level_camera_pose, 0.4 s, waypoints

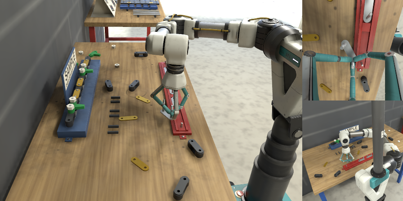R 92 632 880, -1 100 0, 92 1 -38, 3, tips 0 -8 167, 7 4 167, -7 4 167. Base. Camera 666, 1 53 85, 100 -3 0
R523658470499600500592501462003t500500500i500500500m500500500 B500500500

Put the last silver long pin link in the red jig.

R529656473500600500573500432000t500506496i492495495m508495495
